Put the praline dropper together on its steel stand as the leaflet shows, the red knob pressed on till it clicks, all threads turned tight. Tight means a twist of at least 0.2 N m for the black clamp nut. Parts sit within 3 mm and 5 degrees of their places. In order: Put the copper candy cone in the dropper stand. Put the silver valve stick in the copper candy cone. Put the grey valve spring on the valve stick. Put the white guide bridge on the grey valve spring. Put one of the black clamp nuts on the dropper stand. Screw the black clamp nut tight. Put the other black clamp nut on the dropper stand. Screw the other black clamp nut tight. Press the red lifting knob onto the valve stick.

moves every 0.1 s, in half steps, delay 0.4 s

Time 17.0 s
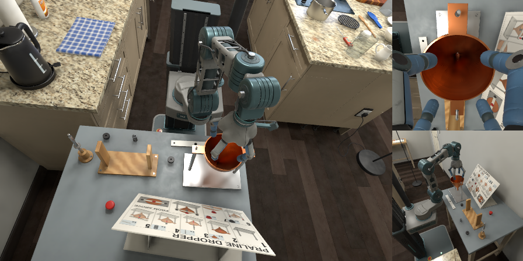C558 R544648326500600500429500429085t500450658i555500658m500555658r444500658e528603393

Rt500506500i488500500m500488500r513500500
Ri494500500m500494500r507500500
Rt500502499i497500499m500497499r503500499
R493498504497504499500t500501500i498500500m500498500r502500500
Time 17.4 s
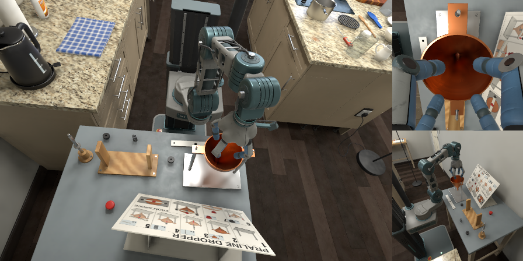C558 R544648326500600500429500429057t500464658i540500658m500540658r459500658e528603393

R478496513490514499500i498500500m500498500r502500500
R457492522482528497500r502500500
R436488533471542494500
R418488538466550494500
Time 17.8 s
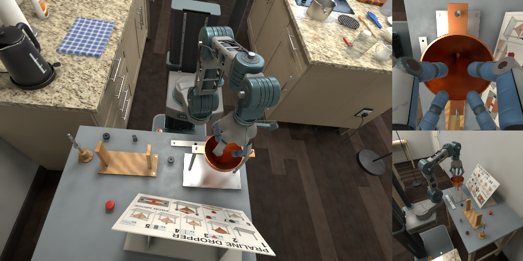C558 R544648326500600499428500430047t500467657i533500658m500533657r466500658e528603394

R409488539466556497500
R404492535467560498500
R402496531469562502500
R396500528473564506500
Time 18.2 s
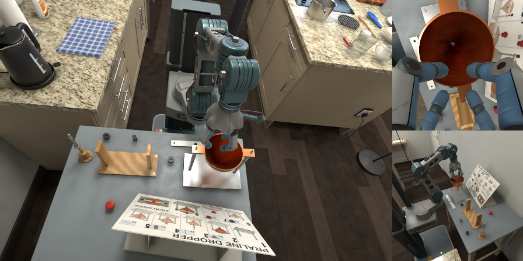C558 R531646332502598480412492454045t500468658i532500658m500532658r468500658e525607412

R395504522477566509500
R392508517477566509500
R385512513478566506500
R383514510479564500500
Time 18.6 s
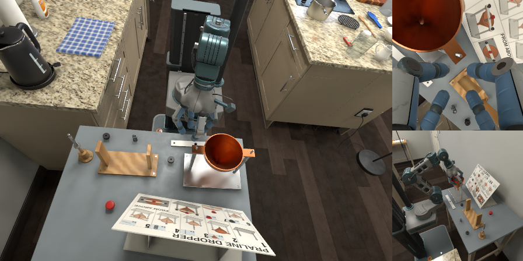C558 R509645338488591460401487500045t500468658i532500658m500532658r468500658e537616426

R385518504478562494500
R383522501476560491500
R383522498472558488500e468492461
R385522497472558488500e464484458
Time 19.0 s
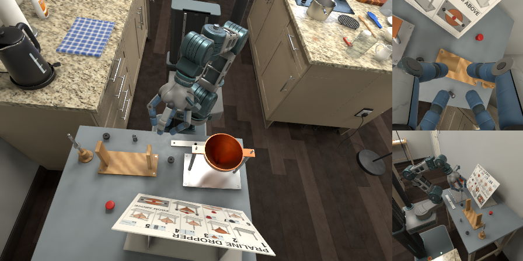C558 R486647340466584457413489548045t500468658i532500658m500532658r468500658e549617422

R385522497471556489500e458480460
R384524495469556490500
R386522494468554489500
R389522495466552490500
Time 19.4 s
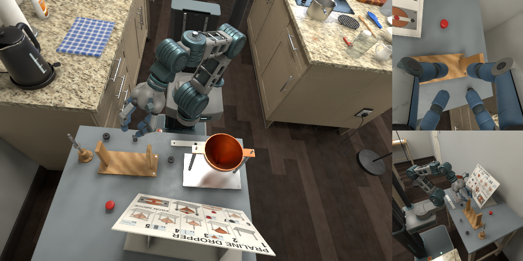C558 R461652340455579460441508581045t500468658i532500658m500532658r468500658e542615414

R389522495466552490500
R398526495469546490500
R420528493475534493500
R440532493483524498500
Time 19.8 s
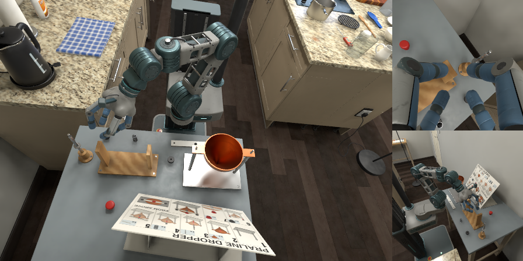C558 R436657339446575462479531593045t500468658i532500658m500532658r468500658e531609405

R458538492488514500500
R470542488493508500500
R478540490
R486532492
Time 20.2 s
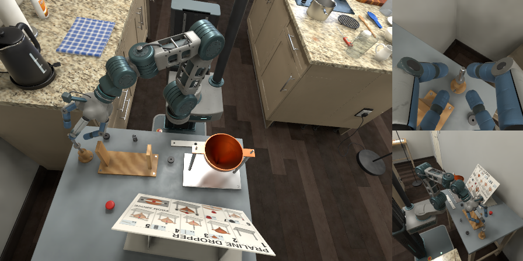C558 R418662338440572465506548587045t500468658i532500658m500532658r468500658e518605398

R495518496
hold
hold
hold
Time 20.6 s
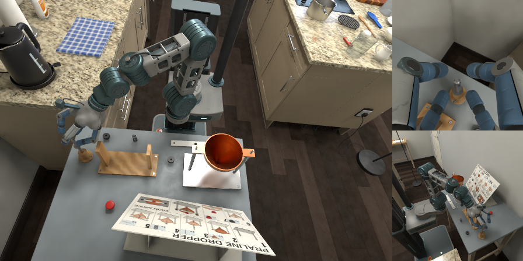C558 R413670336439571465510551586045t500468658i532500658m500532658r468500658e512604394

hold
hold
Rt500505500i494500500m500494500r506500500
hold
Rt500506500i494500500m500494500r506500500
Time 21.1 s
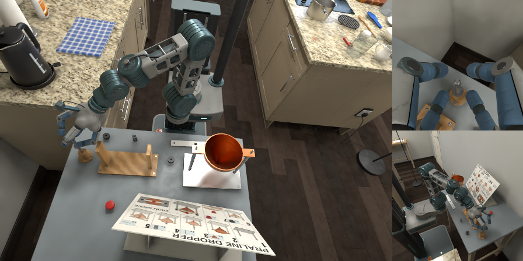C558 R413671336439571465510551586045t500468658i532500658m500532658r468500658e512604394

Rt500506500i494500500m500494500r506500500
Rt500506500i494500500m500494500r506500500
Rt500506500i494500500m500494500r506500500
Rt500506500i494500500m500494500r506500500
Rt500506500i494500500m500494500r506500500
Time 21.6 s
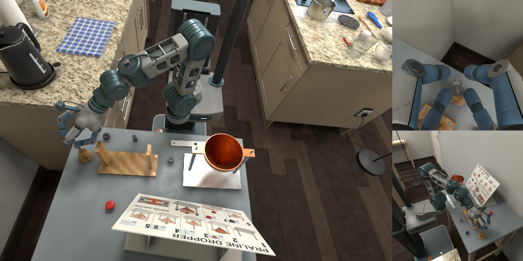C558 R413671336439571465510551586032t500474658i525500658m500525658r475500658e512604394

Rt500506500i494500500m500494500r506500500
Rt500506500i494500500m500494500r506500500
Rt500502499i494500499m500499499r504500499
Rt500505496i492500495m500491495r508500495
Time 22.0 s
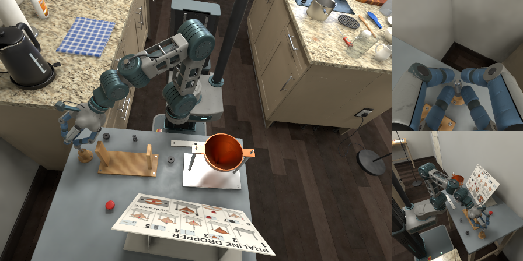C558 R413671336439571465510551586017t500482658i518500658m500518658r482500658e512604394

Rt500510494i484500491m500484491r516500491
Rt500515492i479500486m500478487r522500487
R500498500499500498500t500514493r521500488
R497494499505500488500t500513493i480500488
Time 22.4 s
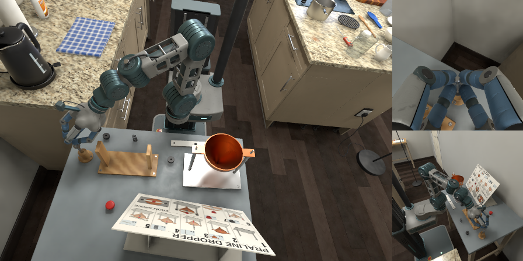C558 R413671336439571465510551586012t500485658i515500658m500516658r485500658e512604394

R496488498513500479500
R495482499516500472500
R496478498516500472500
R496476498516500472500
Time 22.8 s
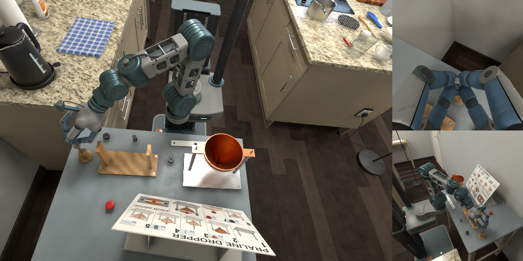C558 R413671336442574466512549586009t500486657i513500657m500514657r486500657e511604394

R496474498516500472500
R495472499515500470500
R495468499514500473500
R497460499509498483500t500510495
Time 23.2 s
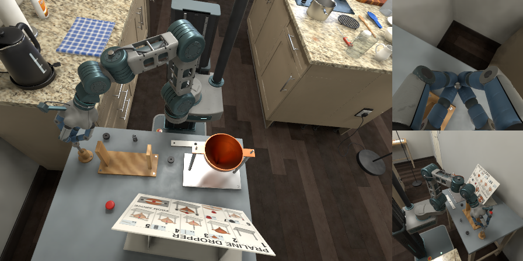C558 R413667336458588476520535592007t500488656i513500657m500514657r487500657e501603389

R503452501
R514442508499498498500
R526436517
R551440535499500498500
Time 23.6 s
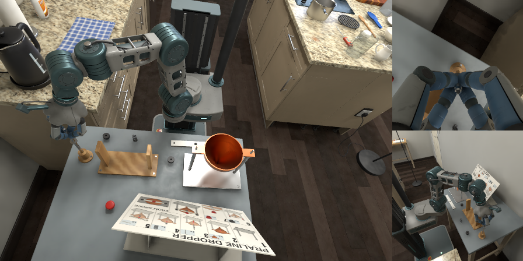C558 R412660336474595485525521594006t500488656i512500656m500514657r487500657e489604385

R575446549
R585450555
R590452552
R594454543502496499500t500509495i482501489r520501488
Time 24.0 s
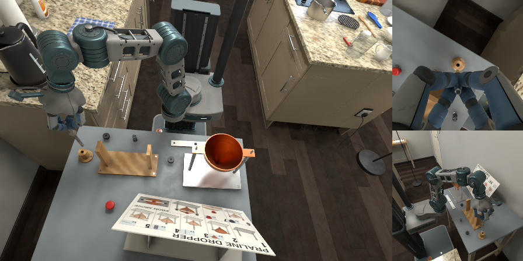C558 R418648340475596484524522595006t500488656i512500656m500514657r487500657e493603388

R600456530502490499500e558512540
R606462515501484497500e549514541
R605466506501480497500e543514535
R609468492501474497500i482501490r520501488e536512530
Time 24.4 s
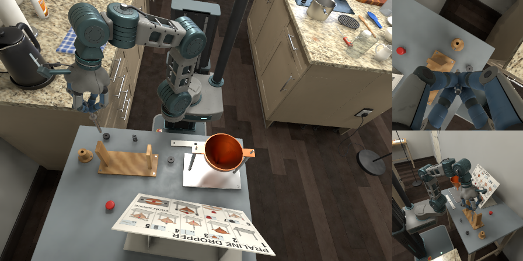C558 R437637350475595484523522595006t500488656i512500656m500514657r487500657e509604397

R610470482502470499500i482501490r520501488e529510527
R608474475502464499500i482501490m499479488r520501488
R607478470501460497500i482501489r520501487
R607480466501458497500i482502489r520502488
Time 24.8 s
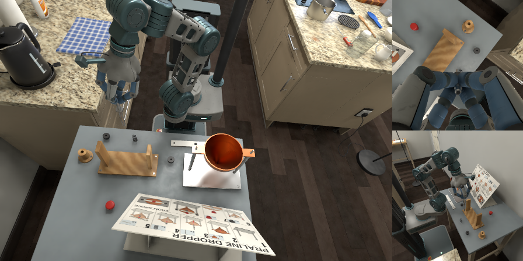C558 R460630352478595480509522597006t500488656i512500656m500514657r487500657e519607405

R606478464499458498500i482502489r520502487
R606478464499456498500i482502489r520502487
R606480464499456498500i482502489r520502487
R605480462499456498500t500508496i482502489m499479488r520502488e490492490
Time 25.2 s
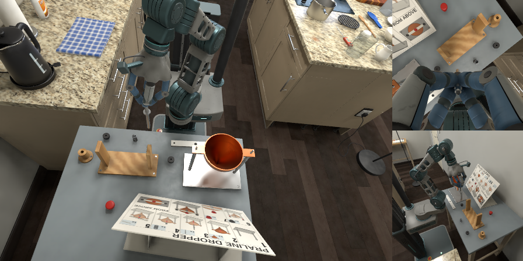C558 R483625346484596476482521596006t500488656i512500656m500513657r487500657e523608410

R607480461501456497500i482502489m499479488r520502488
R607480461501458497500i482502489m499479488r520502488
R608480463499458498500i482502489m499479487r520502487
R608480463498460497500i482502489m499479487r520502487
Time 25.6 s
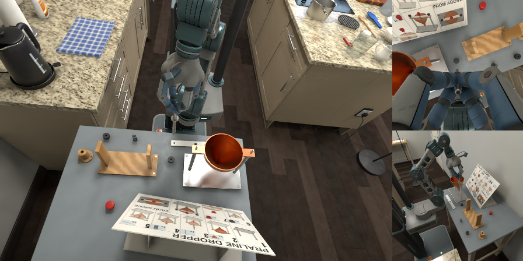C558 R506620339492596472453521586006t500488656i512500656m500513657r487500657e523607409

R603482463498464497500i482502489m499479487r520502487
R591500466499470498500i482502489m499479487r520502487
R575518473499478498500i482502489m499479487r520502487
R543532487499488498500i482502489m499479487r520502488
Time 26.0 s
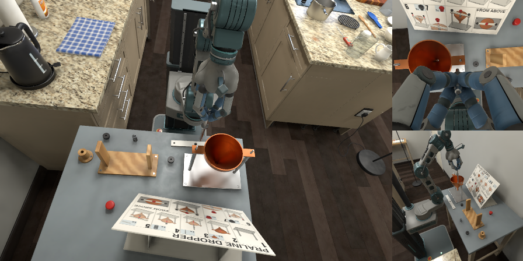C558 R528616332501596471430521568006t500488656i512500656m500513657r487500657e525604402

R516536495i482502489m499479487r520502488
R503524498i482502489m499479487r520502488
Ri482502489m499479487r520502488
Ri482503489m499479487r520502488
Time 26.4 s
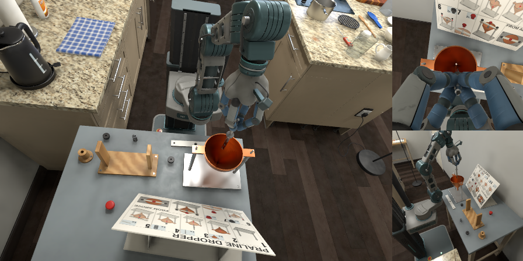C558 R544619327506596471420521556006t500488656i512500656m500513657r487500656e528604398

Ri482503489m499479487r520503487
R500502500502500499500i482503489m499479487r520503487
R497520499504500500500i482503489m499479487r520503487e489500502
R492542498508500502500i482503489m499479487r520503487e488502507
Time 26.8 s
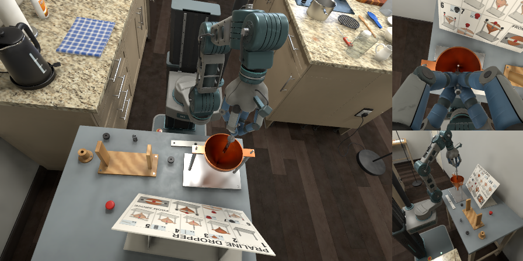C558 R544622326506596471420522556006t500488656i512500656m500513657r487500657e528604401

R489560497511500503500i482503489m499479487r520503488
R489568497513500502500i482503489m499479487r520503488
R492560498510500501500i482503489m499479487r520503488
R493548500505500501500i482503489m499479486r520503487
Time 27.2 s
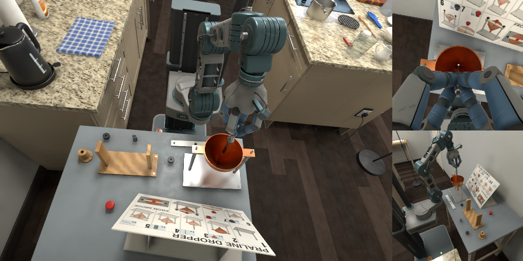C558 R543626326506596474420520556006t500488656i512500656m500513657r487500656e526604401

R496542500503500501500i482503489m499479486r520503487
R498540501i482503489m499479486r520503487
R500538500i482503489m499479487r520503487
R504534502i482503489m499479487r520503487
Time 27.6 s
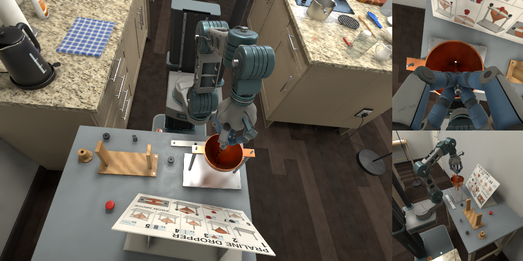C558 R542639326504598481419515558006t500488656i512500656m500513657r487500656e525604403

R506530503i482503489m499479487r520503487
R508526502i482503489m499479487r520503487
R511524503t500507496i482503489m499479487r520503487
R511522503i482503489m499479487r520503487
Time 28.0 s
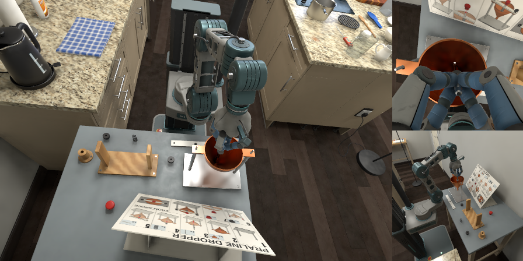C558 R542648326504598482420514558006t500488656i512500656m500513656r487500656e524605405

R505514501i482503490m499479487r520503488e512500505
Ri483503490m499479487r520503488e513500502
Ri483503490m499479487r520503488
Ri483503490m499479487r520503488
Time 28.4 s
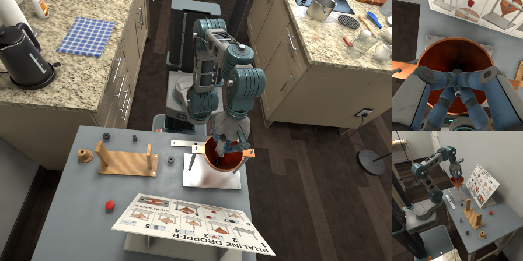C558 R544654326504598482419514558006t500488656i512500656m500513656r487500656e524605407

Rt500506498i487502493m499484491r516502491
Rt500502499i495501497m500494497r505501497
Rt500499500i501500500m500501500r499500500
Rt500497500i503500500m500503500r497500500
Rt500495500i505500500m500505500r495500500
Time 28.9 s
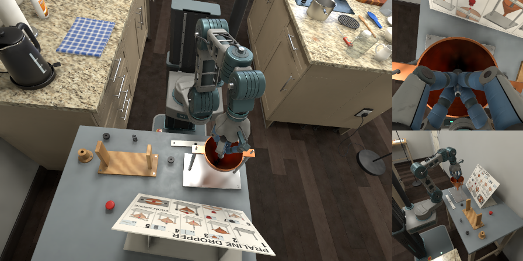C558 R544654326504598482420514558006t500488656i512500656m500513656r487500656e525605407

Rt500486500i514500500m500513500r487500500
Rt500488501
Ri509500501m500508501
hold
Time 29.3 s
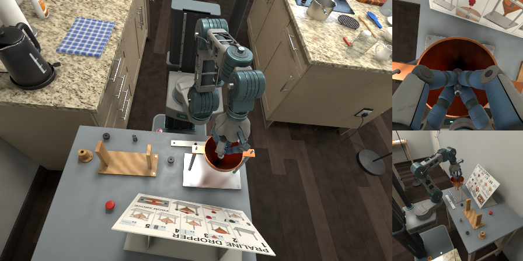C558 R544654326504598482420514558012t500485656i515500657m500516657r484500657e525605407

hold
R500498500
R500482500
R500464500r500500501
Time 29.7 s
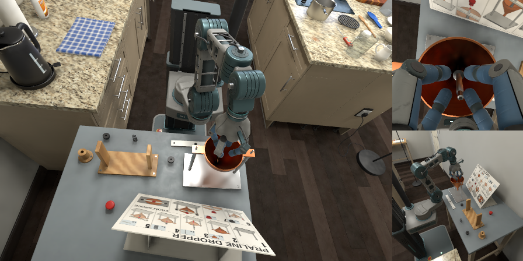C558 R544654326504598482420514558035t500473657i527500657m500527658r473500657e525605407

R500448500e516496488
R500442500e520494484
R503450501e513496483
R499466498501500502500e508496486
R499482498e504498491
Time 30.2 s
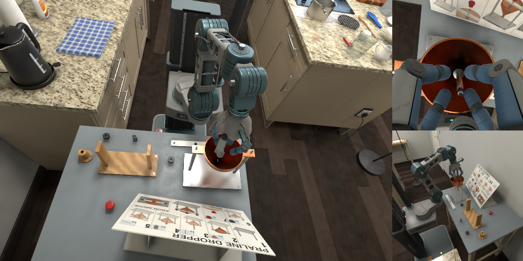C558 R544649326504598482420514558035t500473657i527500658m500527658r472500657e526605406

R500494500e501498497
hold
hold
R479506508500498500500t500498501i502500500m500502500r498500500
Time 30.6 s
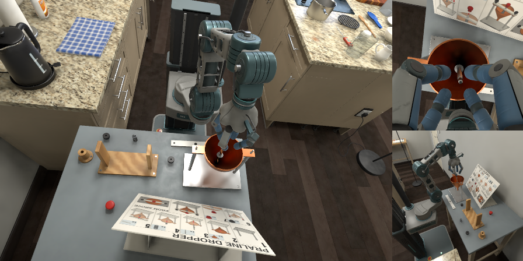C558 R544639326504598482419514558035t500473657i527500658m500527658r472500658e528604403

R457510518499496503500
R431514528499496503500t500498500
R417518536500494504500
R405522539501494506500
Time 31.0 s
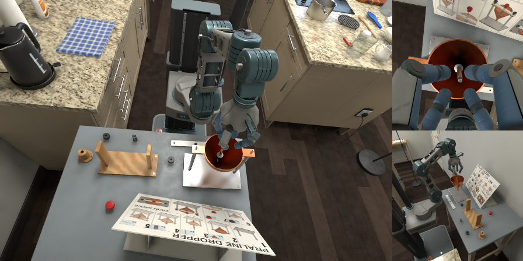C558 R543640327504598482419514557036t500473657i528500658m500528658r472500658e527604404

R401524541501494506500
R401526541502492508500
R401526541501492509500
R401530541502494508500
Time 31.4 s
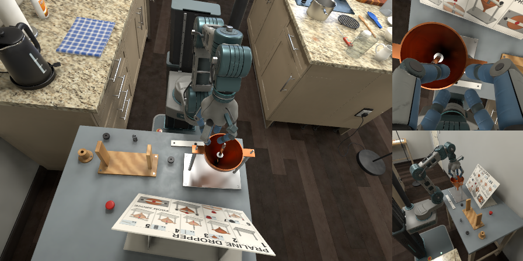C558 R526644334502598482417511554039t500471657i529500658m500529658r470500658e521607412

R403536540502494508500
R405542539502494508500
R408548537502492508500
R413554537504492507500
